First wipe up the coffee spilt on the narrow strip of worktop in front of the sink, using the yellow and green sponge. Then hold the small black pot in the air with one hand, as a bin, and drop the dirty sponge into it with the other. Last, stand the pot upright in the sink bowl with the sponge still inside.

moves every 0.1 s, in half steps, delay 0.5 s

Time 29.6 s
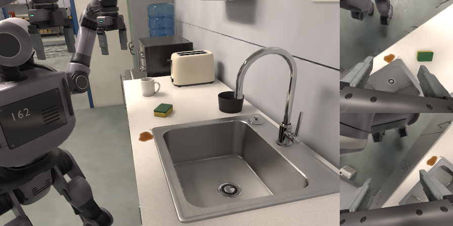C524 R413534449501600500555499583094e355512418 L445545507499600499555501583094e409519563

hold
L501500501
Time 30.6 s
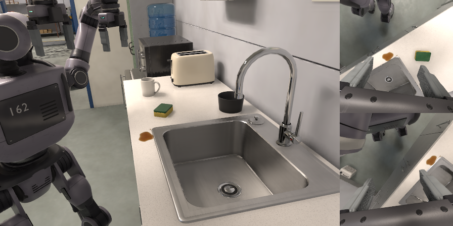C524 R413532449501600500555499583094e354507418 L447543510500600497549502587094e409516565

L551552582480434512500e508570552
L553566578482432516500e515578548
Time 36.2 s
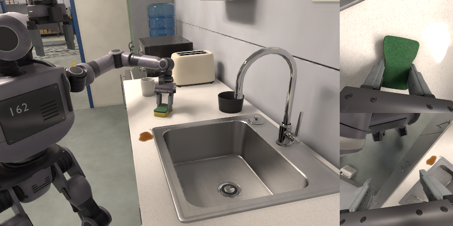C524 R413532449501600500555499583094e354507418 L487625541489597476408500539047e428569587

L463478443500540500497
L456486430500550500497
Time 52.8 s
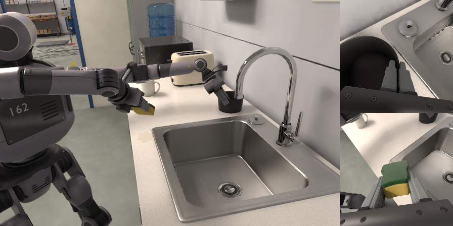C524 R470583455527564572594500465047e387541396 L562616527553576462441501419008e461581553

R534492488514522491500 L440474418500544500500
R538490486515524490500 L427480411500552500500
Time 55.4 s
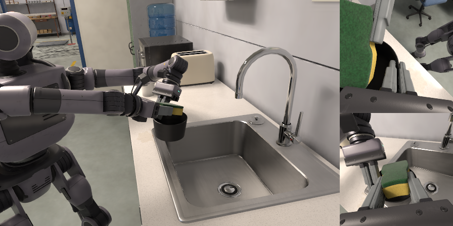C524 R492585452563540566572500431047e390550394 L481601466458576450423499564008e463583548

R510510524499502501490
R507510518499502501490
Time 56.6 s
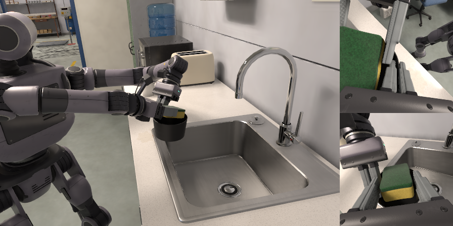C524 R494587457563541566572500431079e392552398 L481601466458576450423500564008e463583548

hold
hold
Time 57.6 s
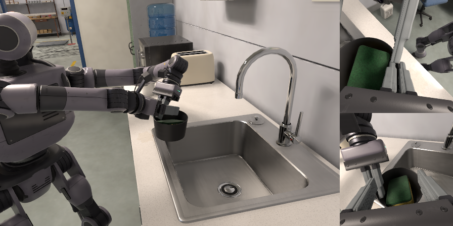C524 R494585456563541566572500431086e392550398 L482601465458576450423500564008e463583547

R483482483 L567586473499482499500
R491490492 L545606479500488497500
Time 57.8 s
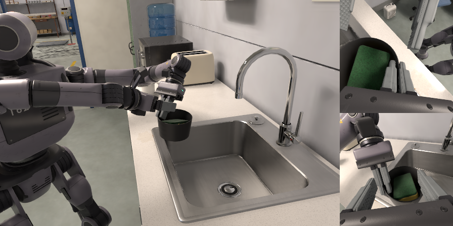C524 R491579453563541566572500431086e389547395 L487600462460576448420500560008e464582544

L524620484
L507622484
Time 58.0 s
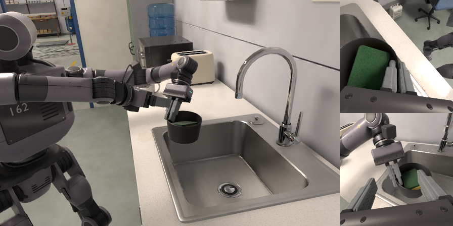C524 R486574448563541566572500430086e385542391 L495601458464576446416500555008e466582538

L497620486500498500500
L496614490
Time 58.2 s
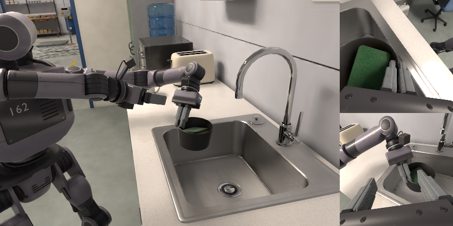C524 R484571446563541566572500431086e382538388 L502606455467576444414500551008e467583532

L498600493
L500586494
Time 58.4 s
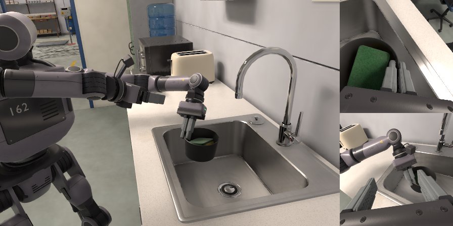C524 R483570445563541566572500431086e381537387 L507617453470576443411500547008e467586529

L498566496
R500500500 L499550499
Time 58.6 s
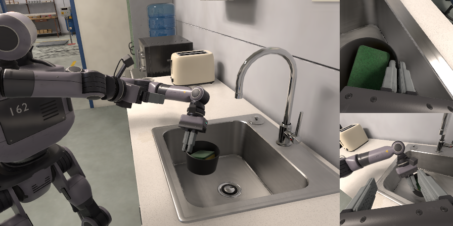C524 R483570445563541566572500431086e381537387 L507633450471576443411501546008e466591526

L501528499
L500518500
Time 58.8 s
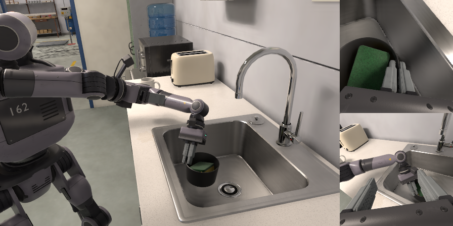C524 R483570445563541566572500431086e381537387 L507645450470576442411500546008e465596525

L499512501
hold
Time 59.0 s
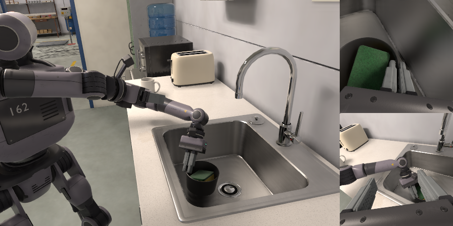C524 R483570445563541566572500431086e381537387 L507654449470576442411500546008e464599521

hold
L499506501
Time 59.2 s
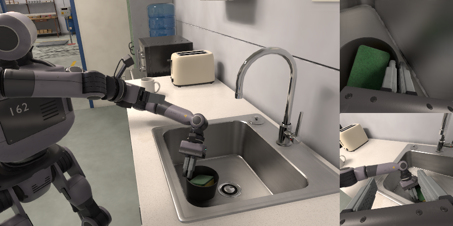C524 R483570445563541566572500431086e381537387 L506657449471576442411500546008e463601519

L499508501
L499510501
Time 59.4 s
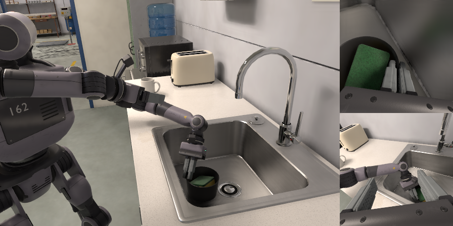C524 R483570445563541566572500431086e381537387 L507659449472576442411502546008e462602519

L499512501
hold
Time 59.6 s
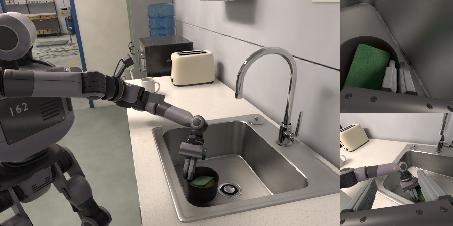C524 R483570445563541566572500431086e381537387 L507659449472576442411502546008e462602519

hold
L499506501
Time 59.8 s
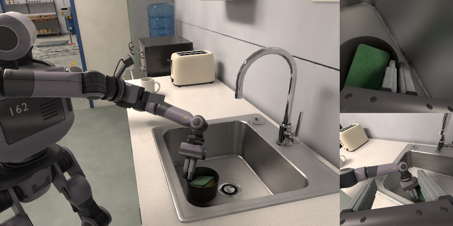C524 R483570445563541566572500431086e381537387 L507659449472576442411502546008e462602519

L499502501501500501517
L499500501
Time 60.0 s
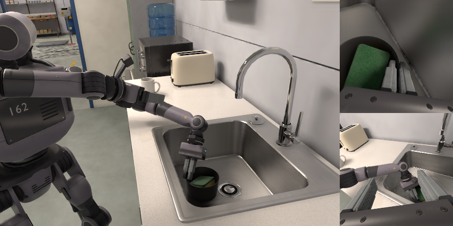C524 R483570445563541566572500431086e381537387 L507659449472576442411502546008e462602518

hold
hold
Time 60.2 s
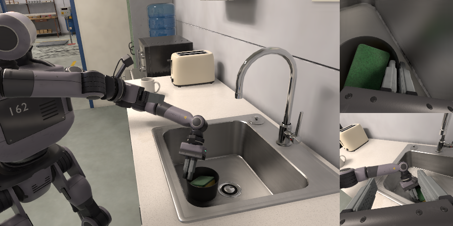C524 R483570445563541566572500431086e381537387 L507659449472576442411502546008e462602518

hold
L499496501
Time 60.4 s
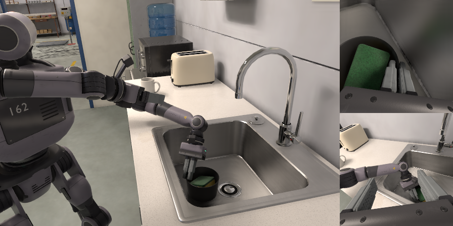C524 R483570445563541566572500431086e381537387 L507659449472576442411502546008e462602518

L497494503
L496482504
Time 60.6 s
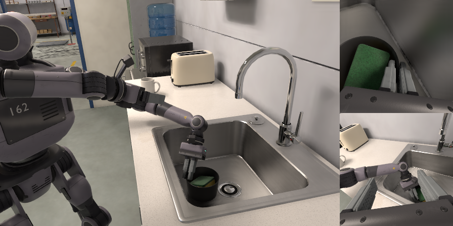C524 R483570445563541566572500431086e381537387 L507659449472576442411502546024e462602519

L497468506
L500444511
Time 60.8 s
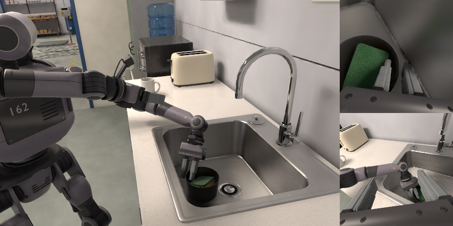C524 R483570445563541566572500431086e381537387 L506659449471576442411501546025e462602519

L505426515500500500540
L510408524500500500540
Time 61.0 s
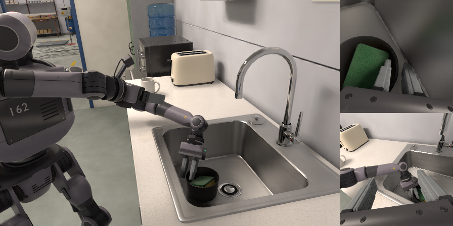C524 R483570445563541566572500431086e381537387 L506659449471576442411501546025e463602519

L515398531499500501540
L519392538499500501540
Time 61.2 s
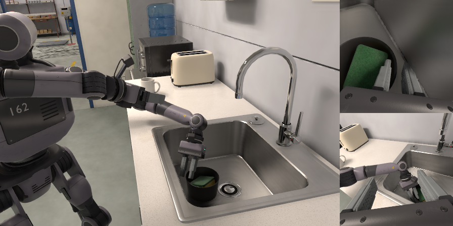C524 R483570445563541566572500431086e381537387 L506657449471576442411501546025e463602521

L524392542500500500540
L522402541500502500529
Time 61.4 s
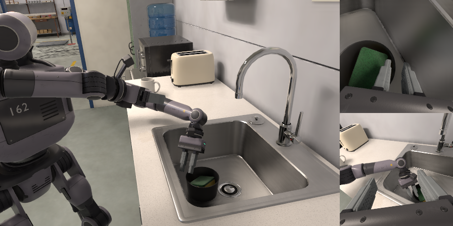C524 R483570445563541566572500431086e381537387 L506650451471576442411501545025e463600524

L519418535
L515442525
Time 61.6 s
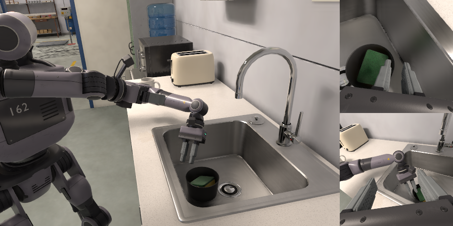C524 R483570445563541566572500431086e381537387 L508640453472577442411501545025e464596527

L512462517
L506482508
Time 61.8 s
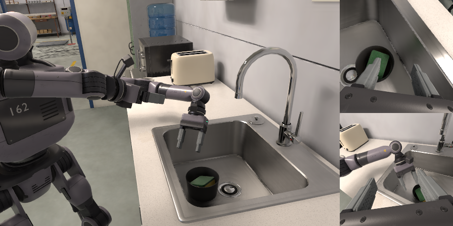C524 R483570445563541566572500431086e381537387 L510629457472576442411501545065e465592530

hold
hold
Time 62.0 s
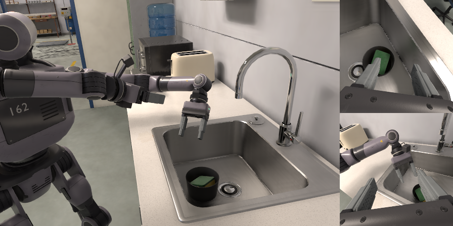C524 R483570445563541566572500431086e381537387 L512619462471576442411501546077e466587531

hold
hold
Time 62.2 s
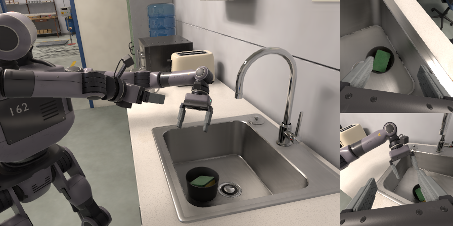C524 R483570445563541566572500431086e381537387 L514614464471576442411501546094e467583531

hold
hold
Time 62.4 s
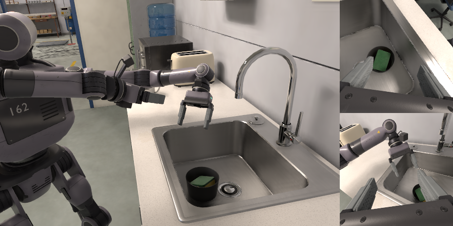C524 R483570445563541566572500431086e381537387 L514611465471576442411501546094e467582530

hold
hold
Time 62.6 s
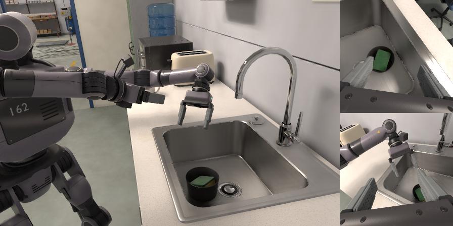C524 R483570445563541566572500431086e381537387 L514611465471576442411501546094e467582530

hold
hold
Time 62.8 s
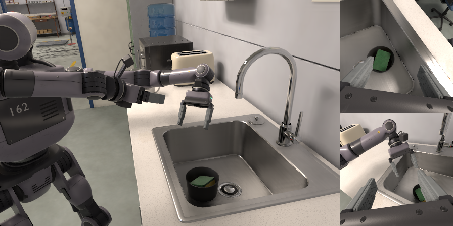C524 R483570445563541566572500431086e381537387 L514611465471576442411501546094e467582530

hold
hold
